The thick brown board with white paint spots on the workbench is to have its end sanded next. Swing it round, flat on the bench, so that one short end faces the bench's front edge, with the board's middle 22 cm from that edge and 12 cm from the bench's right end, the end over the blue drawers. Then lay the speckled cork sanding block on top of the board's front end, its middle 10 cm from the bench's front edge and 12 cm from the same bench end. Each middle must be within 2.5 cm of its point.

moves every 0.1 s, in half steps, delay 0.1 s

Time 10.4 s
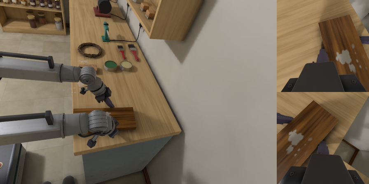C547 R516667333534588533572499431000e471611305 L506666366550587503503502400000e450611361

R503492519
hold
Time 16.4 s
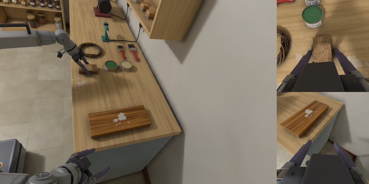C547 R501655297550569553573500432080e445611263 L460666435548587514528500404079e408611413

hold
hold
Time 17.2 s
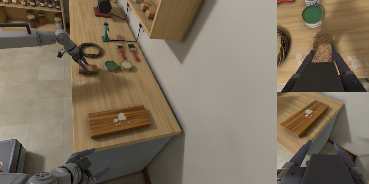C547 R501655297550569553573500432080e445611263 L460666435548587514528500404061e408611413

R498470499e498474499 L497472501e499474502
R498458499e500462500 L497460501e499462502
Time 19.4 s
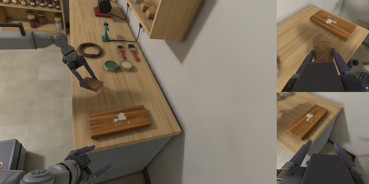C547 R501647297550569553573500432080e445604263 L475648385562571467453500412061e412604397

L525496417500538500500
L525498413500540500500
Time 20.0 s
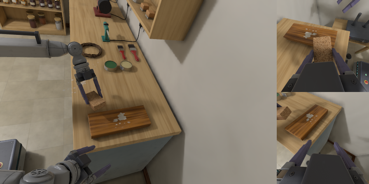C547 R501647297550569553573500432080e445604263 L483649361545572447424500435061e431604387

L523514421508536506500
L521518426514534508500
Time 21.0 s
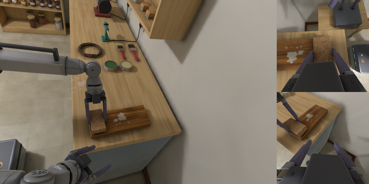C547 R502647297550569553573500432080e445604263 L490658338517586453406500467061e455604365

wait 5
L497498503
hold
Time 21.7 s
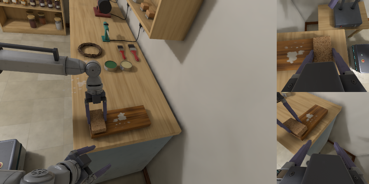C547 R502647297550569553573500432080e445604263 L490658338517586453406500467061e455604365

hold
hold
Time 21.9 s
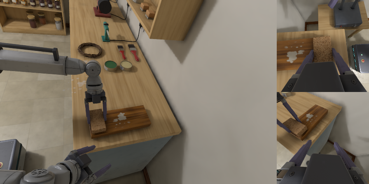C547 R502647297550569553573500432080e445604263 L490658339517587453406500467061e455604365

L498498499500500500519
hold
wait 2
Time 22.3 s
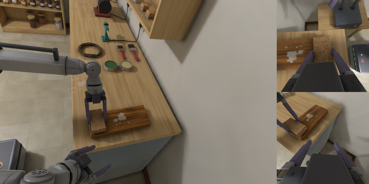C547 R502647297550569553573500432080e445604263 L490658339517587453406500467061e455604365

hold
hold
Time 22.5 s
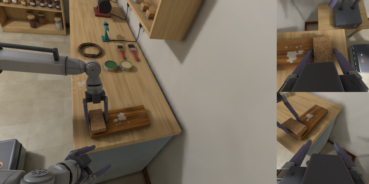C547 R502647297550569553573500432080e445604263 L490658339517587453406500467078e455604365

L499496502498500499500
L498490504494500498500
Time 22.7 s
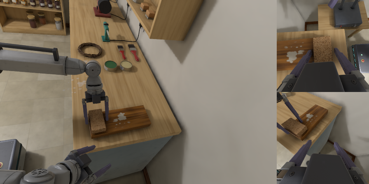C547 R502647297550569553573500432080e445604263 L490658339517587453406500467080e455604365

L498484506489500495500
L495476507483500495500
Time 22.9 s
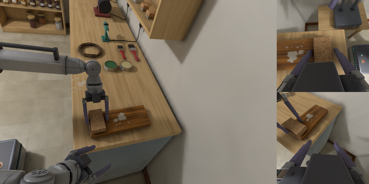C547 R502647297550569553573500432080e445604263 L490657339518585451406500467080e454604366

L493466510477500492500
L491458520472500490500
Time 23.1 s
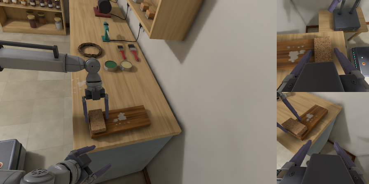C547 R502647297550569553573500432080e445604263 L490655340519581445406500467080e453604369

L488452534470500489500
L479456558474500491500
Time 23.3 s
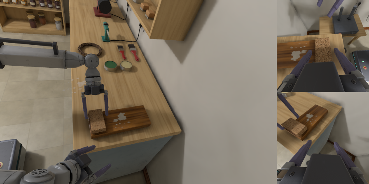C547 R502647297550569553573500432080e445604263 L489652341522577439406500467080e451604374

L469466580481500494500
L465478590489500495500
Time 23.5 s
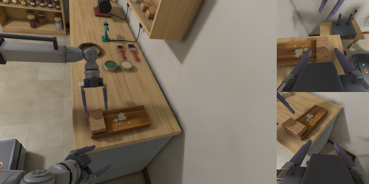C547 R502647297550569553573500432080e445604263 L488648346524570432406500467080e448604383

L467488586
L471496577498500499500
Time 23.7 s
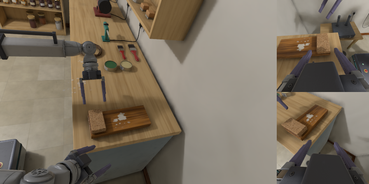C547 R501647297550569553573500432080e445604263 L483645358525566429406500467080e444604392

L477498564
L481498549
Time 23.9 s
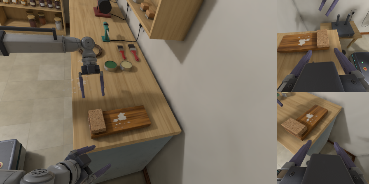C547 R501647297550569553573500432080e445604263 L481645364526566429406500466080e441604400

L485498535
L492498518
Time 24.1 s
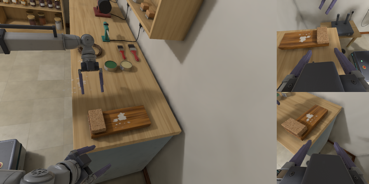C547 R501647297550569553573500432080e445604263 L479645370526565429406500466080e440604405

hold
hold
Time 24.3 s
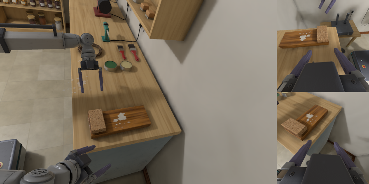C547 R501647297550569553573500432080e445604263 L478645372526565429406500466080e439604407

hold
L498498499
hold
L499498497
hold
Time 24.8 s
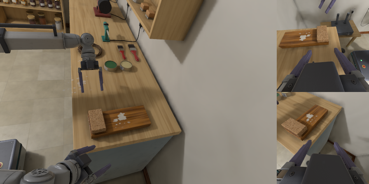C547 R501647297550569553573500432080e445604263 L478645372525566429406500466080e439604407

hold
hold
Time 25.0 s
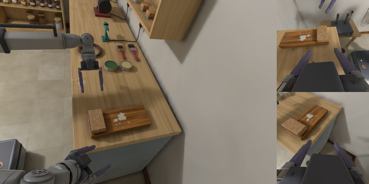C547 R501647297550569553573500432080e445604263 L478645371525566429406500466080e439604406

hold
hold
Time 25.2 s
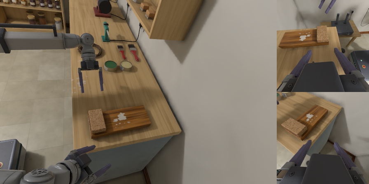C547 R501647297550569553573500432080e445604263 L478645371525566429406500466080e439604406

hold
hold
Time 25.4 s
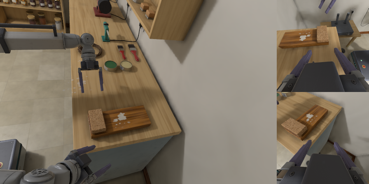C547 R501647297550569553573500432080e445604263 L478645371525566429406500466080e439604406

hold
hold
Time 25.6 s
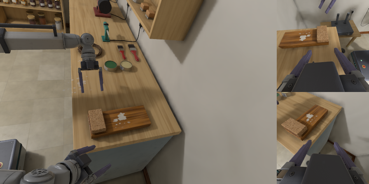C547 R501647297550569553573500432080e445604263 L478645371525566429406500467080e439604406

done
